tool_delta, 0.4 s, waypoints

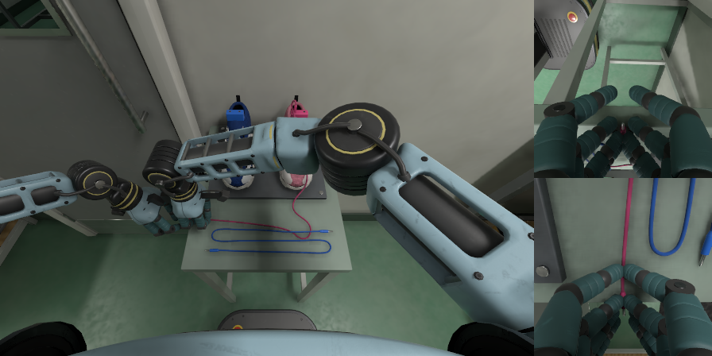R -170 535 242, 1 100 0, 0 0 -100, 0, tips 19 -6 131, 19 7 130, -19 7 131, -19 -7 131. L -232 552 241, 44 90 1, -3 0 100, 11, tips 19 14 131, 19 -13 131, -19 -14 131, -19 13 131. Base. Head 0 55. Camera 1371, 0 83 56, 100 0 0

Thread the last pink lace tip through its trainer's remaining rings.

R500500502500501500501t500502499i500497498m500495499r500505498 L500501500500500500495t500495500i500504500m500505500r500496500 B500500500
